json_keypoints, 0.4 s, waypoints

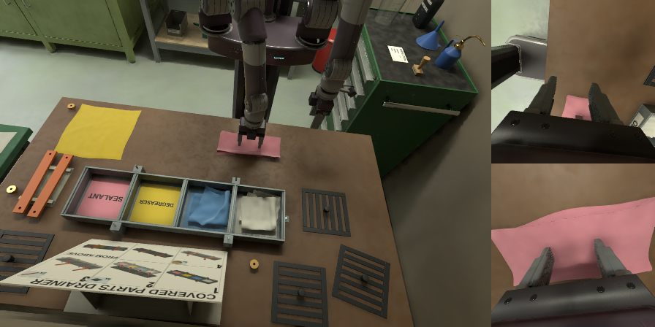R 421 -2 17, 0 0 -100, -1 100 0, 69. L 362 227 134, 0 0 -100, 100 1 0, 55. Base. Camera 1019 -28 812, -53 2 -85, -9 99 8
{"right": {"points": [420.3, -1.4, 137.0, 421.1, -46.2, 17.1, 420.3, 43.0, 17.0]}, "left": {"points": [362.0, 226.5, 254.3, 399.3, 226.9, 134.3, 324.7, 226.3, 134.3]}, "base": [0.0, 0.0, 0.000]}

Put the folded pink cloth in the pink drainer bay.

{"right": {"points": [419.8, -1.5, 132.4, 420.7, -46.2, 12.5, 420.0, 43.0, 12.4]}}
